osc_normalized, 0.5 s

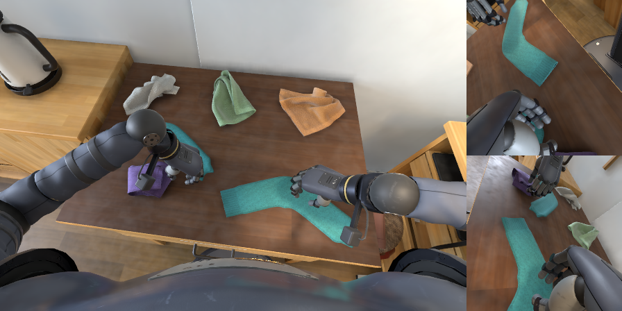R 295 -187 883, 0 0 -100, 63 78 0, 25, tips 15 28 123, 21 68 125, 4 68 125, -13 68 121, -28 70 110. L 355 144 871, 2 37 -93, 3 93 37, 26, tips 15 -26 124, 21 -67 125, 4 -67 125, -12 -68 121, -27 -69 110. Base. Head 0 62. Camera 115 0 1457, 47 0 -88, 0 -100 0

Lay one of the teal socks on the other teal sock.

[-0.207, -0.351, -0.046, 0.017, -0.018, 0.026, 0.47, 0.000, 0.004, 0.002, 0.000, -0.003, 0.005, 0.000, -0.002, -0.003, 0.000, 0.000, 0.000, 0.000, 0.000, 0.000, -0.118, -0.342, 0.035, -0.290, 0.000, 0.202, 0.46, 0.000, 0.000, 0.000, 0.000, 0.000, 0.000, 0.000, 0.000, 0.000, 0.000, 0.000, 0.000, 0.000, 0.000, 0.000, 0.000, 0.000, 0.000, 0.000, 0.000]
